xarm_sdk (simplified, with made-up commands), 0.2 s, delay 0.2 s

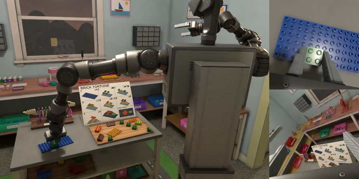R 487 33 696, 55 82 -16, 71 -56 -43, 110. L 191 802 39, 43 32 -84, 60 -80 0, 30. Base. Camera -878 341 738, 95 -2 -31, -1 -100 2
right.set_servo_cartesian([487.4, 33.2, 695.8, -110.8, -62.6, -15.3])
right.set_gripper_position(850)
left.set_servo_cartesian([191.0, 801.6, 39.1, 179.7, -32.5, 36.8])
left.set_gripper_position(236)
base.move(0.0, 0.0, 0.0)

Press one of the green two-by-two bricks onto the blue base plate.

right.set_servo_cartesian([487.5, 32.9, 695.8, -110.8, -62.5, -15.3])
left.set_servo_cartesian([189.2, 801.4, 34.8, 179.7, -32.5, 36.8])
left.set_gripper_position(0)
